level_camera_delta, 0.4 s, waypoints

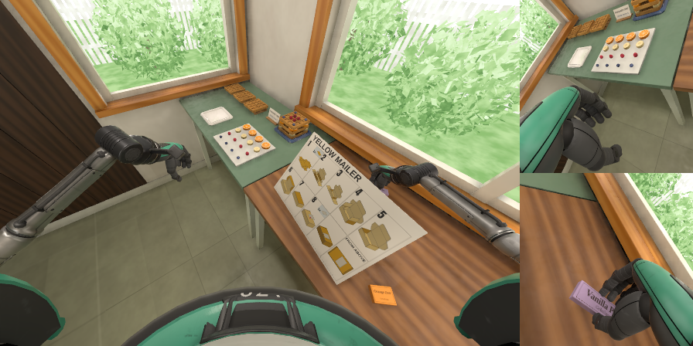R 462 568 419, -1 100 -1, 30 1 95, 25, tips 15 25 125, 21 65 126, 4 65 125, -13 61 122, -28 61 109. L -249 420 369, 1 100 0, -14 0 -99, 42, tips 15 -18 124, 21 -75 125, 4 -75 126, -12 -75 121, -28 -78 110. Base. Head 0 48. Camera 1429, 0 76 65, 100 0 0

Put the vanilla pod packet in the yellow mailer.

R497408471510488537485t501513497i500491497m500497498r500499500 L500500500500500500501t500500500m500500500r500499500l500500500 B500500500 E500500
